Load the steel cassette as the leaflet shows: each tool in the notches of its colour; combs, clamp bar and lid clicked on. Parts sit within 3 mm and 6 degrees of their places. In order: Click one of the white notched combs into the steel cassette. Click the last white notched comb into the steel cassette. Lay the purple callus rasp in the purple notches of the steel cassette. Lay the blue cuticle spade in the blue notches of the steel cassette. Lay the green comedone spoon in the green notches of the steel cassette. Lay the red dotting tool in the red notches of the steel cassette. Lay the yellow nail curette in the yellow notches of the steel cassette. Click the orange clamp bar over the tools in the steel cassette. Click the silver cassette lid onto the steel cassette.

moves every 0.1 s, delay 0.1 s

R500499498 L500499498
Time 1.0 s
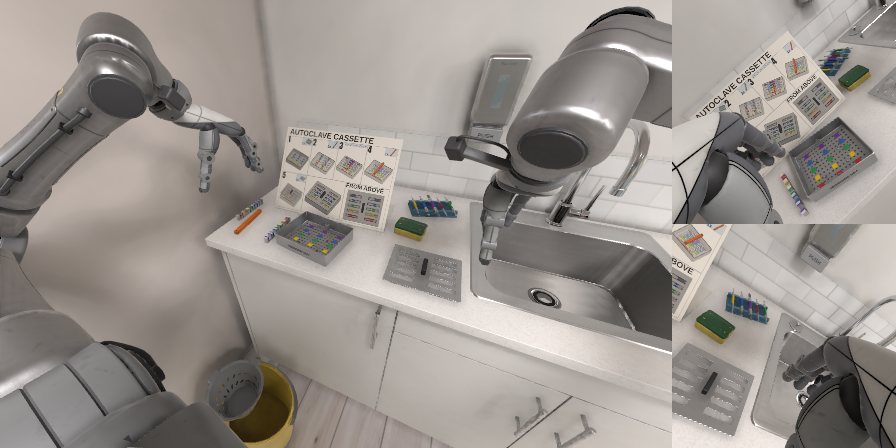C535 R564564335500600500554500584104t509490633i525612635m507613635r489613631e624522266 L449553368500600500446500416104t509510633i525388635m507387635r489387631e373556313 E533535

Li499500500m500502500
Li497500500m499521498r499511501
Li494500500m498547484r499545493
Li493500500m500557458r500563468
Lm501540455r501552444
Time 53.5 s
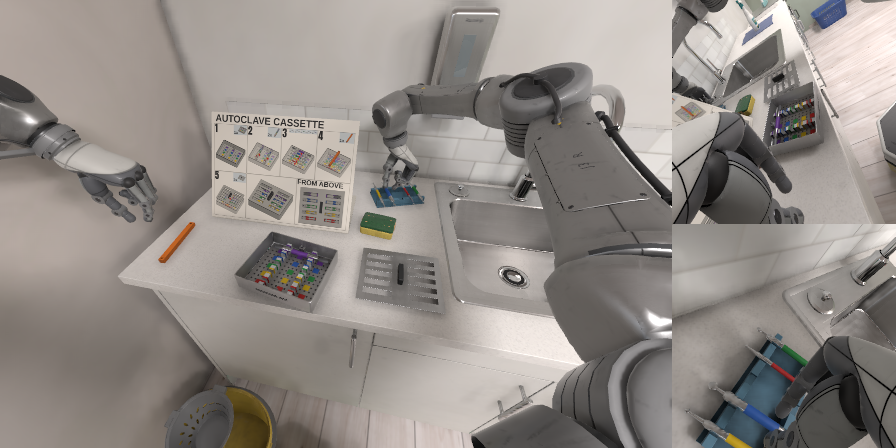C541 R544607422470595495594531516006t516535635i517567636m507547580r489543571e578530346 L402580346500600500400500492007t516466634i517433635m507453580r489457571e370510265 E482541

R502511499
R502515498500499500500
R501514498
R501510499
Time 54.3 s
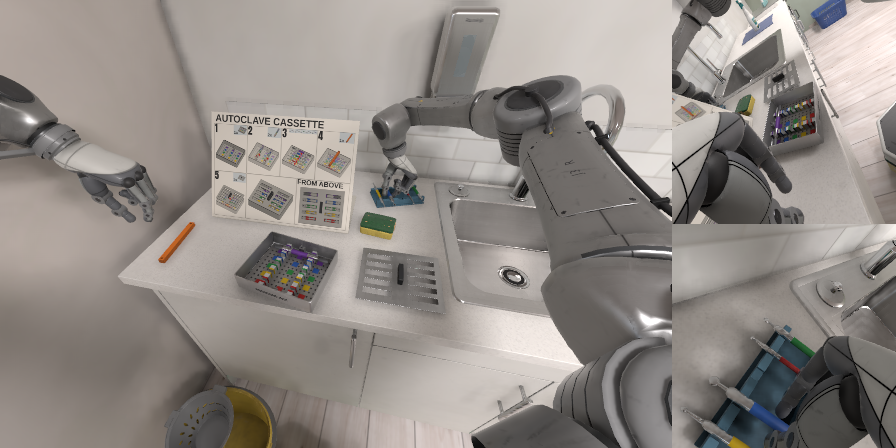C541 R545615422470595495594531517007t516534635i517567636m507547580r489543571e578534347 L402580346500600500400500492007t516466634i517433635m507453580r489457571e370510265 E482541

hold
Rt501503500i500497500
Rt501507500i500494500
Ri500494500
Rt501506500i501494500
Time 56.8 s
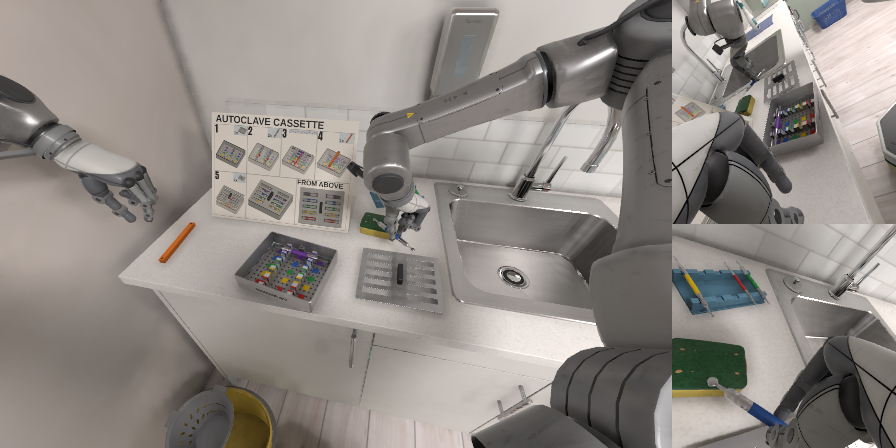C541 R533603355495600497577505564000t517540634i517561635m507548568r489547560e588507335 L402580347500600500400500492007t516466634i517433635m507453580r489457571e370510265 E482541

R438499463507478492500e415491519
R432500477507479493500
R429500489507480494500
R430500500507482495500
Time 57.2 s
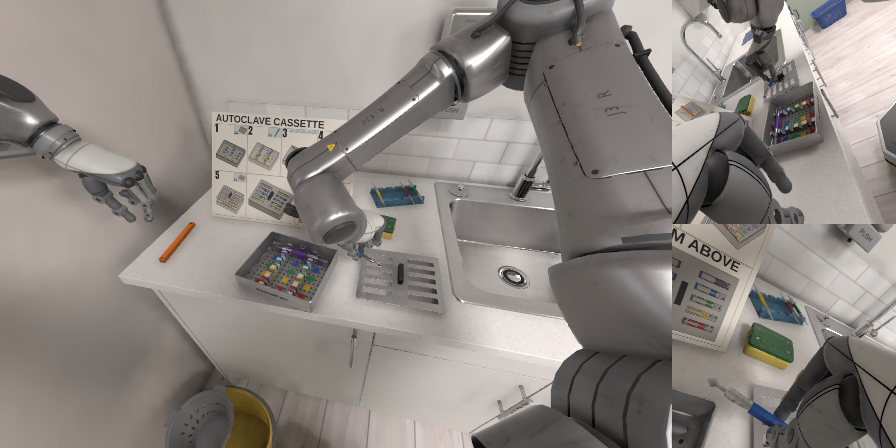C541 R507603345506599509554490583000t517540634i517561635m507548568r489547560e554504341 L402580347500600500400500492007t516466634i517433635m507453580r489457571e370510265 E482541

R433500508506484496500
R443501512505487498500
R456503512504490500500
R474506509503494501500
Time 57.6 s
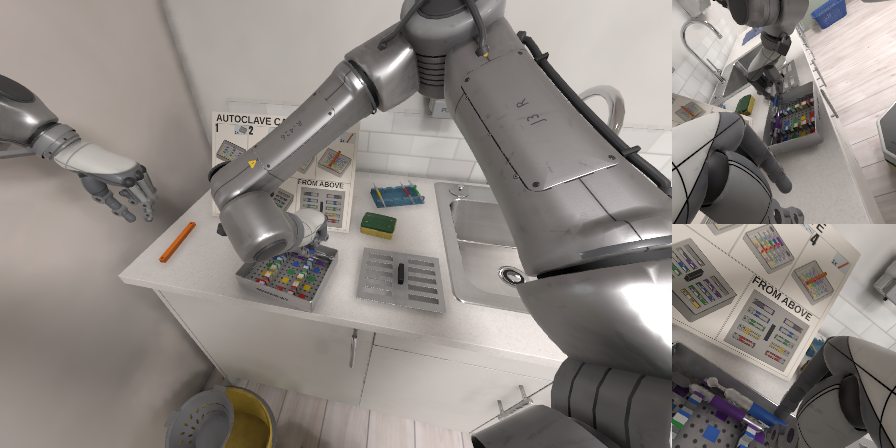C541 R482604349508598517537481591000t517540634i517561635m507548568r489547560e533507339 L403580347500600500400500492007t516466634i517433635m507453580r489457571e371510265 E482541

R488509505502497501500e487507500
R497507502
hold
hold
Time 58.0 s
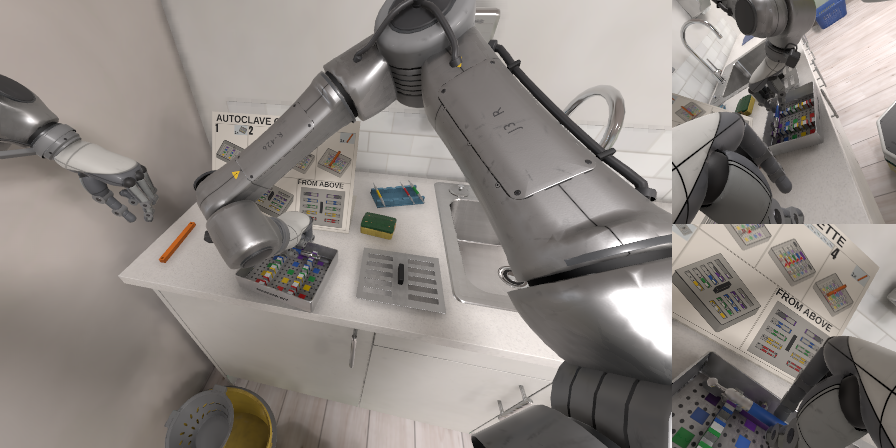C541 R479607350507598519535479592000t517540634i517561635m507548568r489547560e529509339 L403580347500600500400500492007t516466634i517433635m507453580r489457571e370510265 E482541

hold
R501499500
R501500500
R502505499501499501500
R502511499502499503500
R502514499
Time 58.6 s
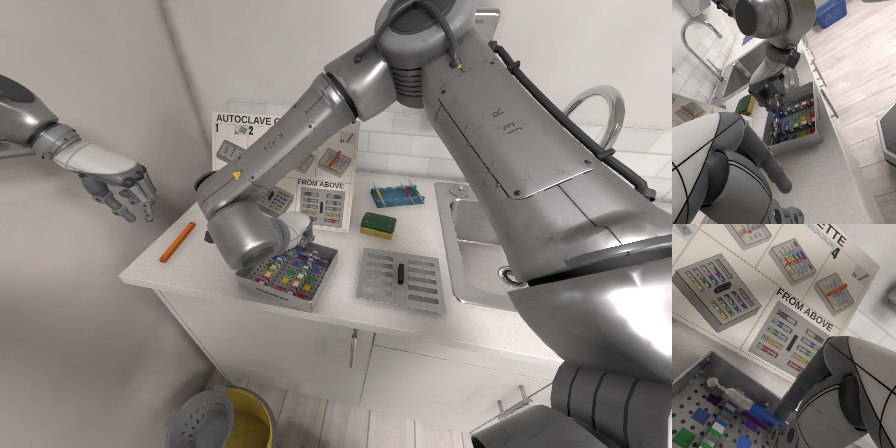C541 R479608350506598520534479592000t517540634i517561635m507548568r489547560e528510339 L402580347500600500400500492007t516466634i517433635m507453580r489457571e370510265 E482541

R502514499501499501500
R502512499
R502510499
R501506499
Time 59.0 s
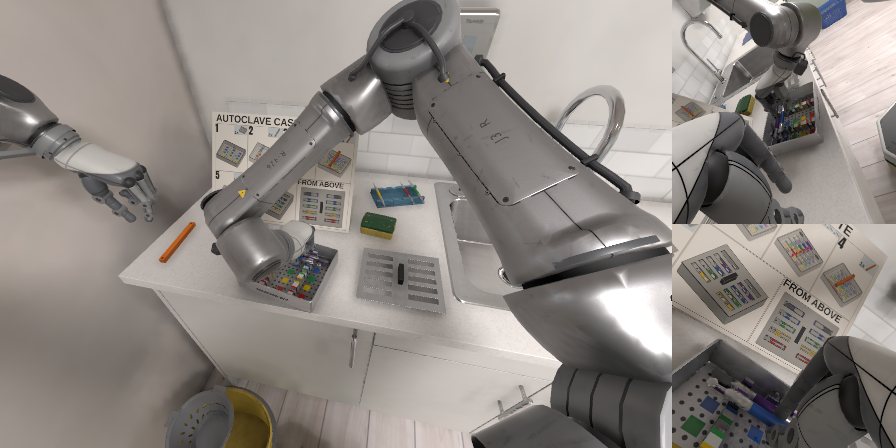C541 R479614350504598521533478592000t517540634i517561635m507548568r489547560e527514340 L402580347500600500400500492007t516466634i517433635m507453580r489457571e370510265 E482541

R501504499
hold
hold
hold
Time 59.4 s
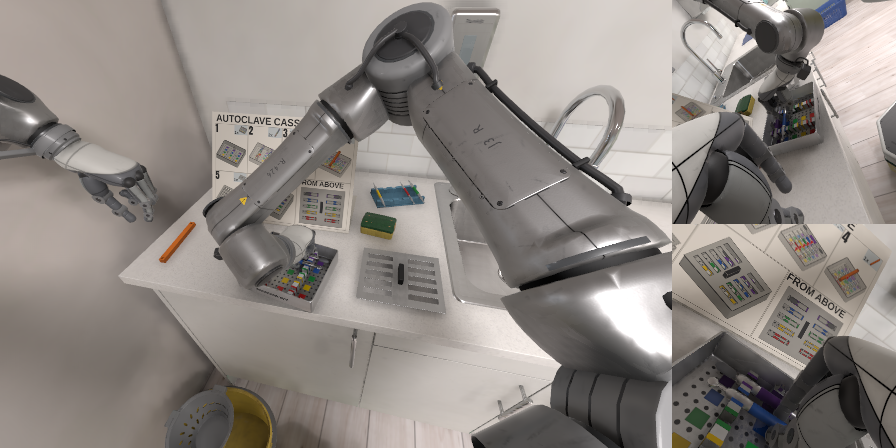C541 R479616350504598521534478592000t517540634i517561635m507548568r489547560e526515341 L403580347500600500400500492007t516466634i517433635m507453580r489457571e370510265 E482541

hold
hold
R503499500
hold
hold
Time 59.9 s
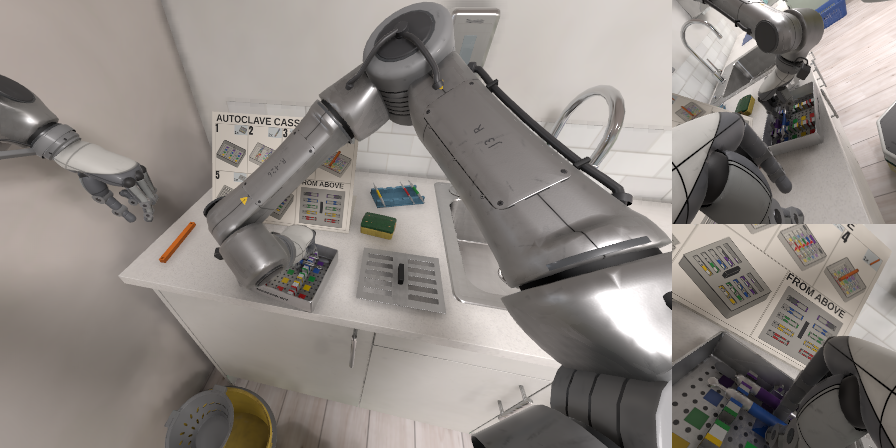C541 R479616350504598521534478592000t517540634i517561635m507548568r489547560e526515341 L403580347500600500400500492007t516466634i517433635m507453580r489457571e370510265 E482541

hold
Rt501506498i501494498
R501500500t500501500i500499500
Rt500499500i500501500
R501500499i500501500
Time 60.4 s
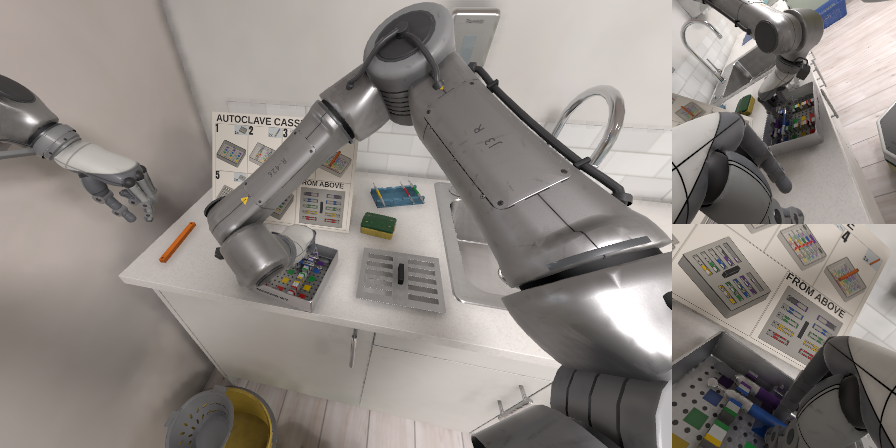C541 R479616351504598521534478592001t516538635i517562636m507548568r489547560e526515341 L403580347500600500400500492007t516466634i517433635m507453580r489457571e370510265 E482541

Ri500501500
R502498499t500500499i500502500
R501491498t500499500
R501482496
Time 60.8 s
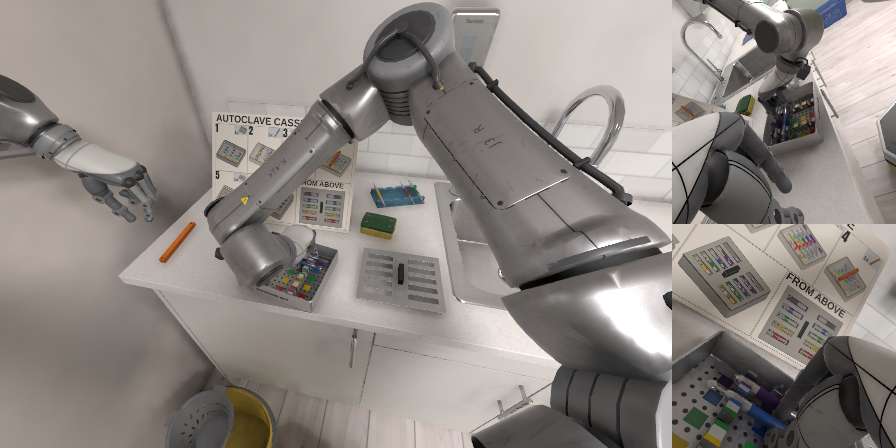C541 R479615350504598521534478592003t516537634i517563635m507548568r489547560e527514340 L403580347500600500400500492007t516466634i517433635m507453580r489457571e370510265 E482541

R504472495500501500500t500499500m500500502r500499502
R511469496499502500500i500501500m500499505r500498506
R523477493499504500500i499501500m500497505r500497507
R537490490499507500500m499500506r500498507
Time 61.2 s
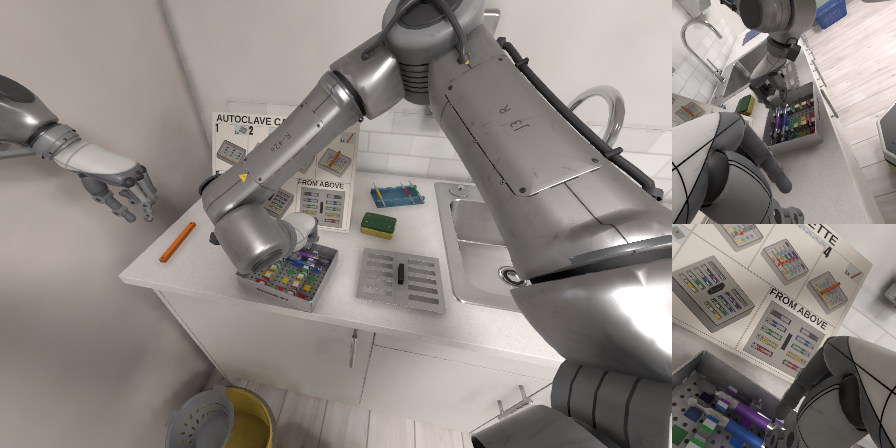C541 R484604348505598521536479591004t516536634i517565635m507547572r489545566e533506339 L403580347500600500400500492007t516466634i517433635m507453580r489457571e371510265 E482541

R552497489499510500500m499500504r500499505
R561500490498512500500
R566500492498513500500m500500502e546495503
R568500496498514500500m500500502r500500501
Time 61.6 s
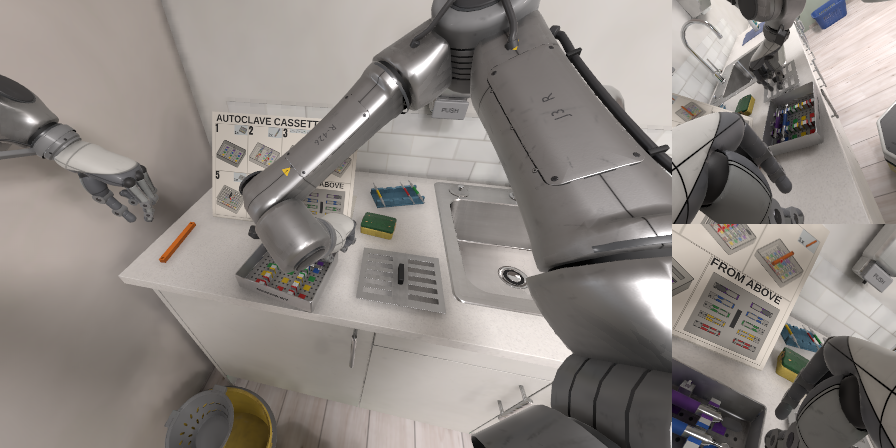C541 R507604345507598518550481585004t516536634i517565635m507546576r489544571e549504340 L402580347500600500400500492007t516466634i517433635m507453580r489457571e370510265 E482541

R568500503498516500500m500500502
R567500511497517500500m500500502
R565500520497517501500m500500503
R562500528498518501500e562502484
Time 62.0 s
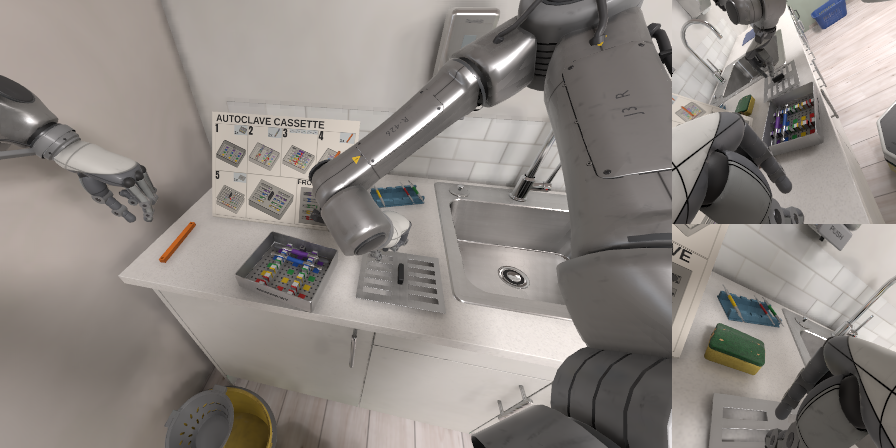C541 R534603349508599512568485572004t516536634i517565635m507546579r489543571e576504338 L402580347500600500400500492007t516466634i517433635m507453580r489457571e370510265 E482541

R556500536498518500500m500501501
R550500544498517500500
R543500551499517501500
R537500557499516501500
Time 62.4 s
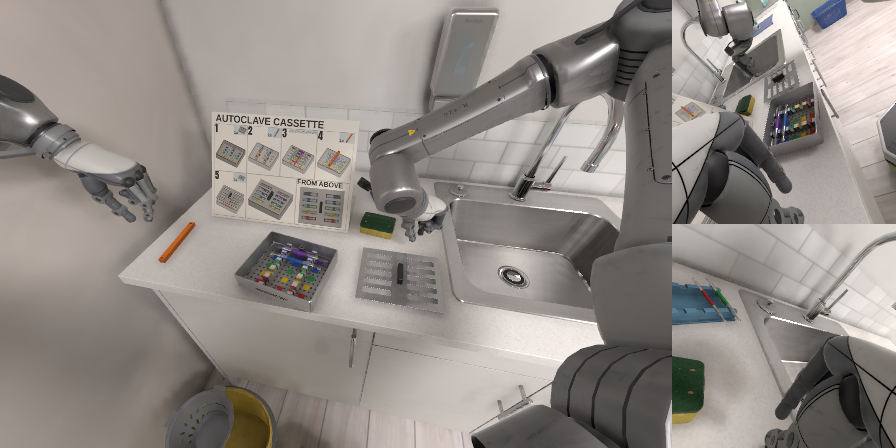C541 R554604367509599506584489553004t516536634i517565635m507547580r489543571e595507332 L402579347500600500400500492007t516466634i517433635m507453580r489457571e370510265 E482541

R530500560500515501500
R524500563500514501500
R518499564500513501500e481514517
R515499565501512501500
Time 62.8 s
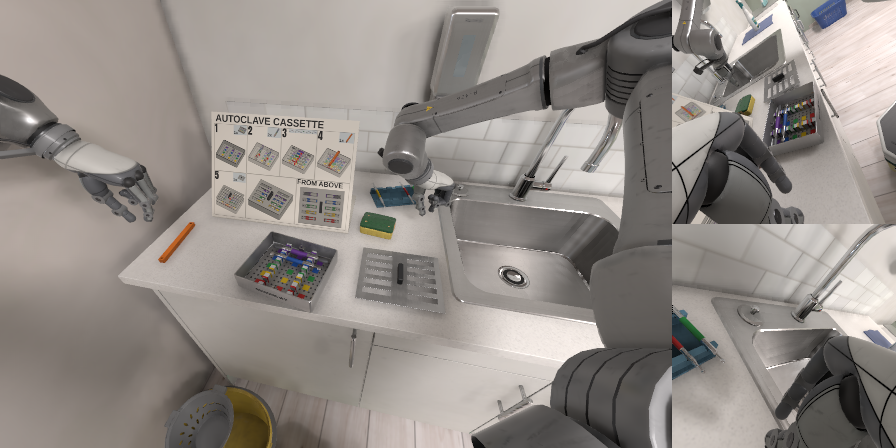C541 R564604393508600502594492534004t516536634i517565635m507547580r489543571e594512335 L402580347500600500400500492007t516466634i517433635m507453580r489457571e370510265 E482541

R511499565501511501500
R508500563501510501500
R504502554501508501500
R502505541502506500500
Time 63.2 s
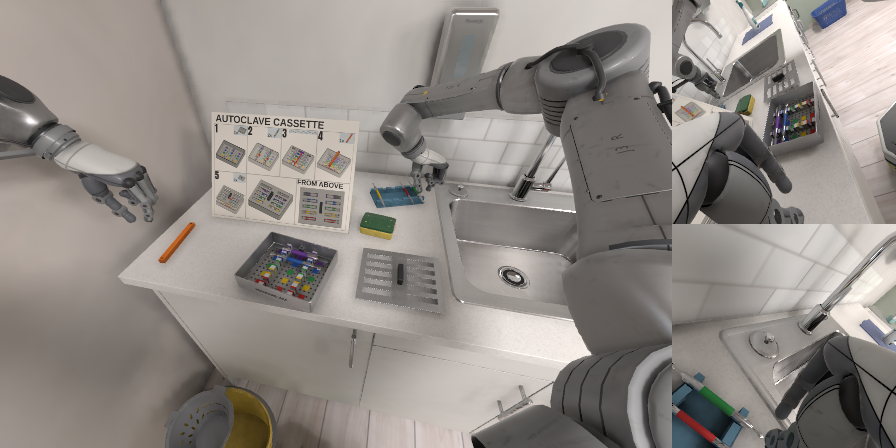C541 R568605418507600499598494520004t516536634i517565635m507547580r489543571e581522344 L402580346500600500400500492007t516466634i517433635m507453580r489457571e370510265 E482541

R500508524502504500500
R500509511
R499506503
hold
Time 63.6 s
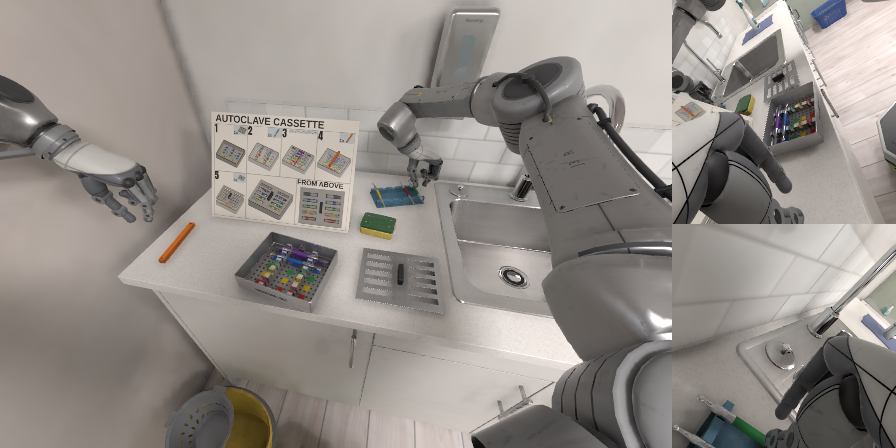C541 R568608425506600500598494516004t516536634i517565635m507547580r489543571e576529347 L402580346500600500400500492007t516466634i517433635m507453580r489457571e370510264 E482541

hold
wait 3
R500499499
R499499499
hold
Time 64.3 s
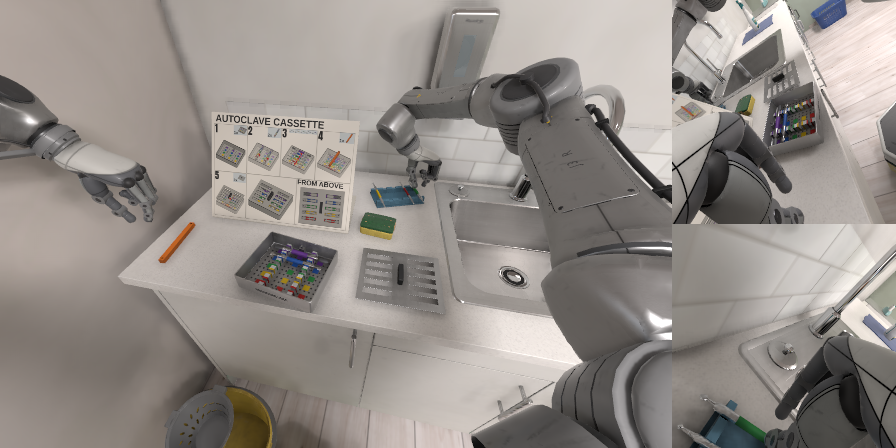C541 R568608425507600500598493516004t516536634i517565635m507547580r489543571e575529347 L402580346500600500400500492007t516466634i517433635m507453580r489457571e370510265 E482541

hold
hold
R500505498501500500500
R499510498
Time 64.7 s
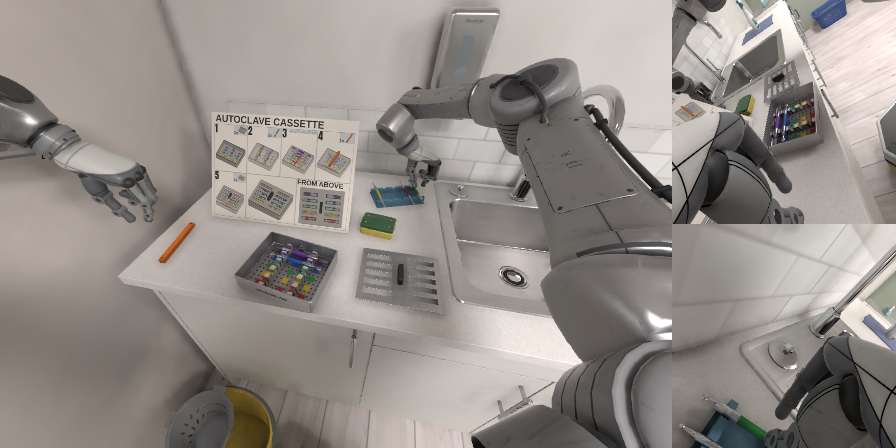C541 R568609425507600501598493516004t516536634i517565635m507547580r489543571e575529347 L402580346500600500400500492007t516466634i517433635m507453580r489457571e370510265 E482541

R499513498
R500513499
R500510499
R500506499
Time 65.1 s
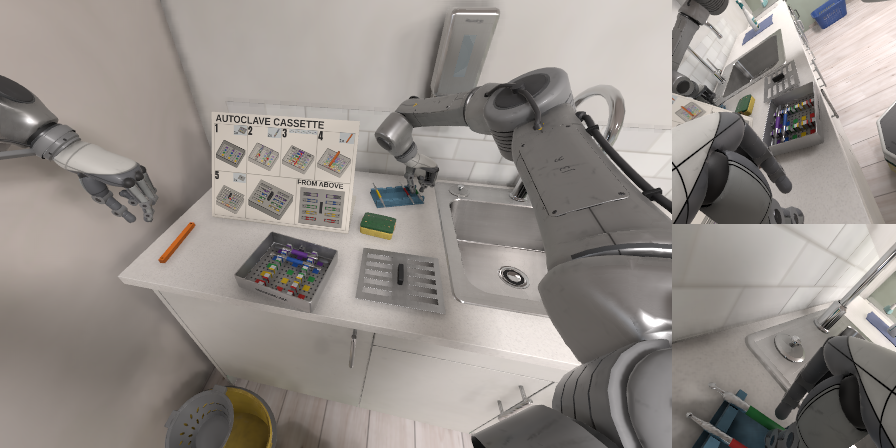C541 R567614425507600501598493516004t516536634i517565635m507547580r489543571e575532348 L402580346500600500400500492007t516466634i517433635m507453580r489457571e370510264 E482541

hold
hold
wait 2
Rt500501500i500498500
Rt501504500i501495500
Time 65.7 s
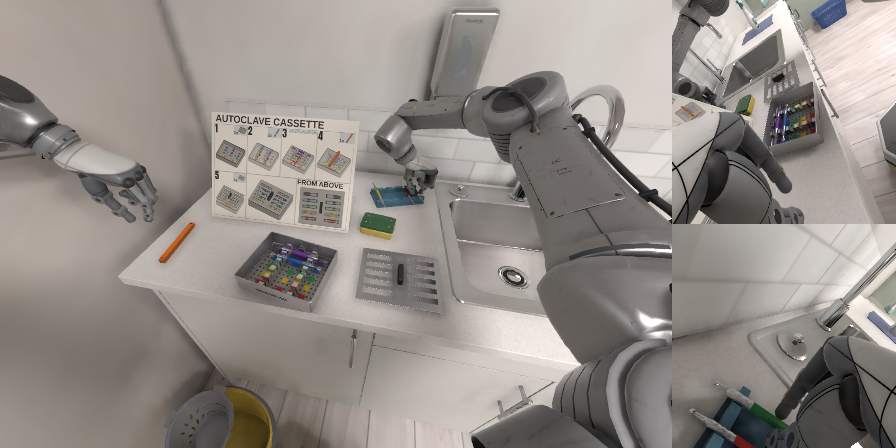C541 R567615425507600501598493516004t516536634i517565636m507547580r489543571e575533348 L402580346500600500400500492007t516466634i517433635m507453580r489457571e370510265 E482541

hold
Rt501504500i501495500
Rt500501500i500498500
Rt500505499i500494498m500500499r500500499
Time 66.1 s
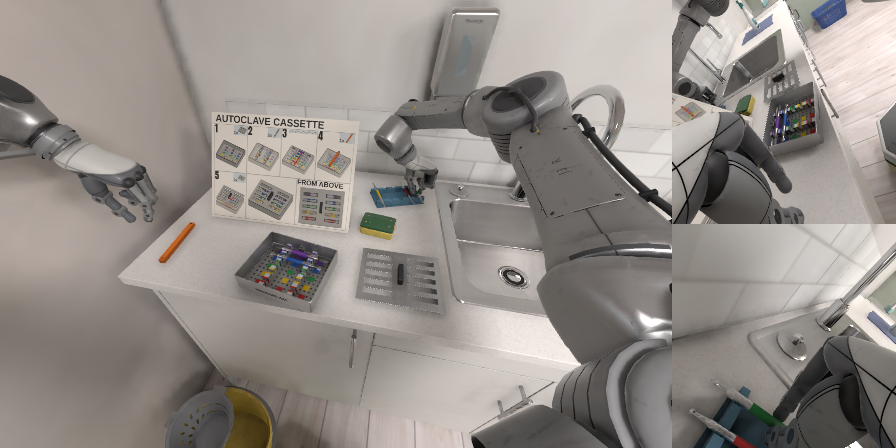C541 R567615425507600501598493516000t517539634i518561636m507547580r489543571e575533348 L402580346500600500400500492007t516466634i517433635m507453580r489457571e370510265 E482541

Rt501509497i502490496m500500496r500500497
Rt501511496i502489496
R500498498t501512496i502489496m500500497r500500497
R500491498t501512496m500500497r500500497
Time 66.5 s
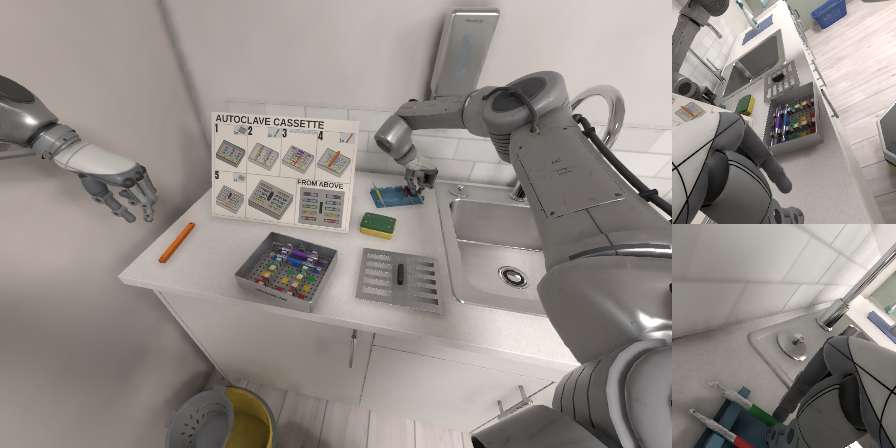C541 R567615425507600501598493516000t517540634i518560635m507547576r489544568e575533348 L402580346500600500400500492007t516466634i517433635m507453580r489457571e370510265 E482541

R500482497t501511496m500500497r500500497
R499473493500499499500t501511496m500500497r500501497
R499470487500498499500t501511497m500500497r500501497
R498478473500496500500
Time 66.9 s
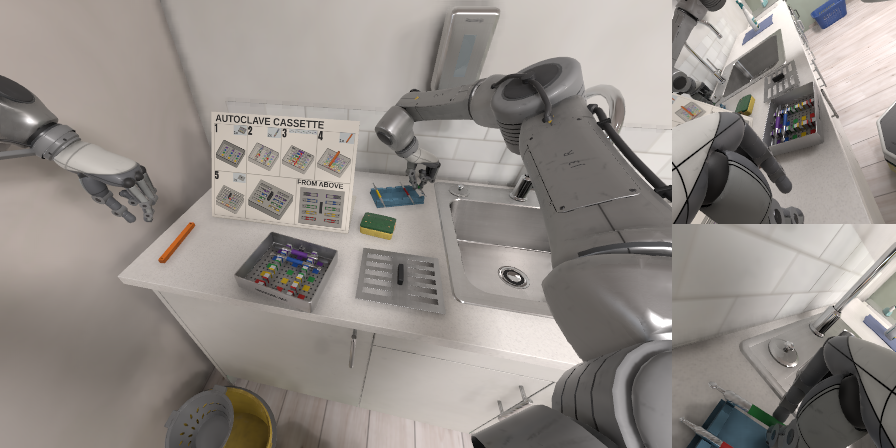C541 R567606423507600502598492518000t517540634i518560635m507548572r489544564e578526345 L402580346500600500400500492007t516466634i517433635m507453580r489457571e370510264 E482541

R497490458500494500500t501511497m500500497r500501497
R496497444500491499500t501511496m500500497e527475482
R493499436500490499500t501511496m500501497r500501498e527476480
R489500432499489499500e522480482
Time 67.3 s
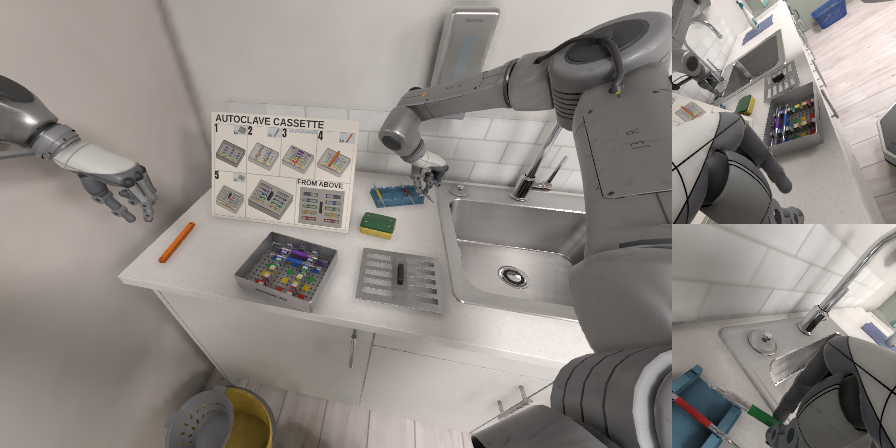C541 R565603402508600504595491529000t517540634i518560635m507548569r489546561e590514337 L402579346500600500400500492007t516466634i517433635m507453580r489457571e370510265 E482541

R486500432498488499500
R481500433498488499500
R477500435499487499500
R472500437499486499500
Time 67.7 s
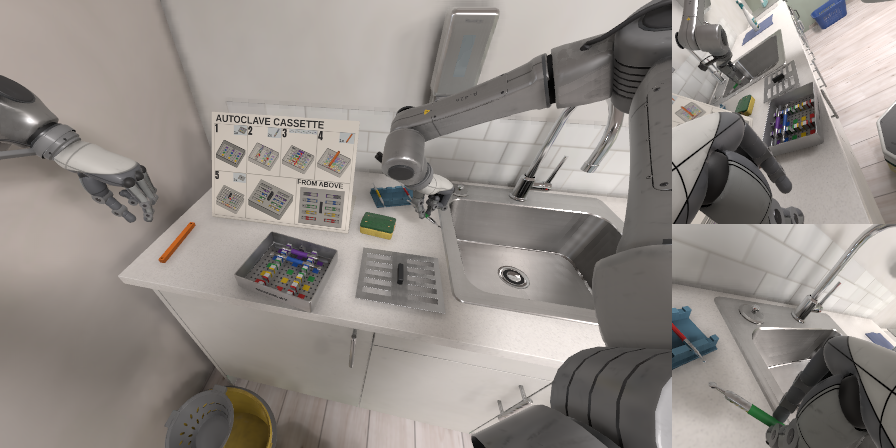C541 R558604375509599506588489546000t517540634i518560635m507549568r489546561e596508332 L402580347500600500400500492007t516466634i517433635m507453580r489457571e370510265 E482541

R466500440499485499500
R459500444499485498500e465491512
R453500450499484498500e451491516
R446500457499484499500e441494518
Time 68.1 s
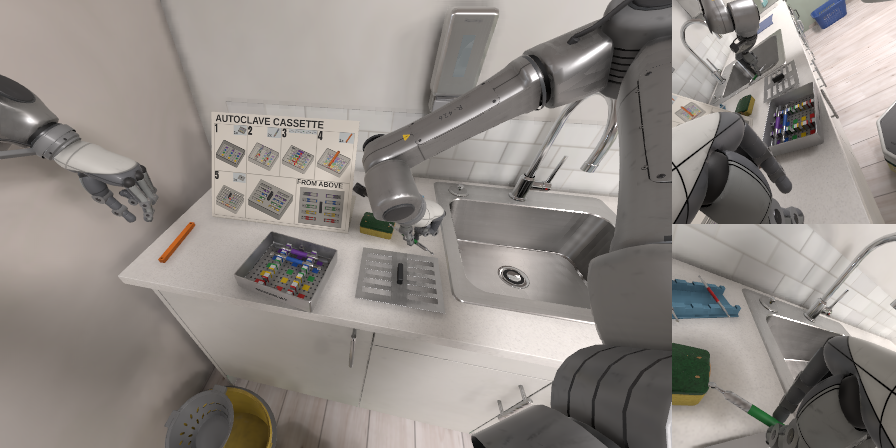C541 R542603352509599509575487564000t517540634i518560635m507549568r489546561e584504335 L402579347500600500400500492007t516466634i517433635m507453580r489457571e370510265 E482541

R441500464500484499500
R437500473500484499500
R435501481500484499500
R433501490500484500500e438502502
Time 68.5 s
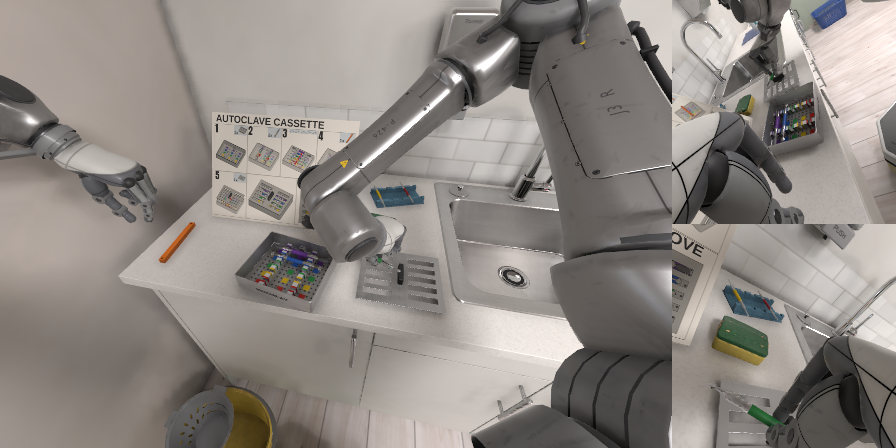C541 R518604341510599512559485580000t517540634i518560635m507549568r489546561e556504340 L402580347500600500400500492007t516466634i517433635m507453580r489457571e370510265 E482541

R432500496500485500500
R433500502500486500500
R436501506500487501500
R446502508501489501500
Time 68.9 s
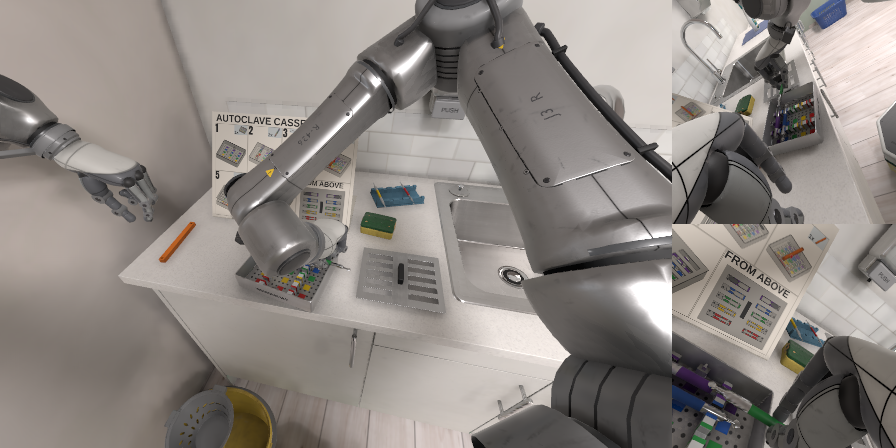C541 R490604341508599514541484590000t517540634i518560635m507549568r489546561e535505339 L402580347500600500400500492007t516466634i517433635m507453580r489457571e370510265 E482541

R458504508501492501500
R474508505500495501500
R487510502500497502500
R496507501
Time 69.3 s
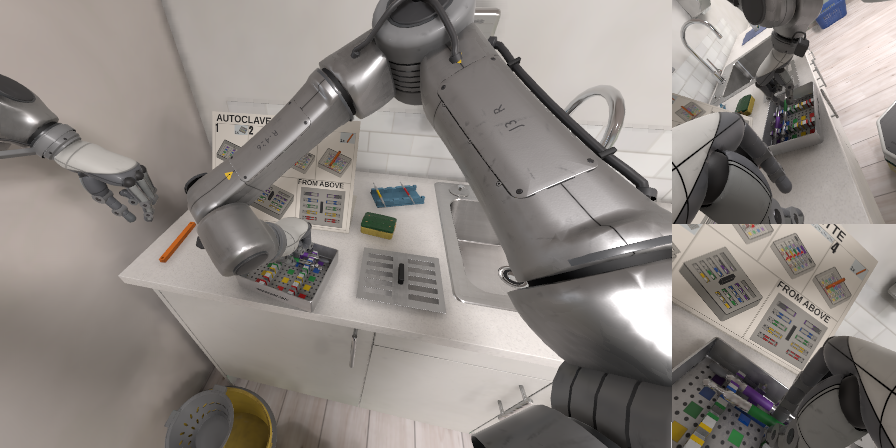C541 R478607344507599515534484593000t517540634i518560635m507549568r489546561e527508338 L403580347500600500400500492007t516466634i517433635m507453580r489457571e371510265 E482541

hold
hold
hold
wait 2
R502500499
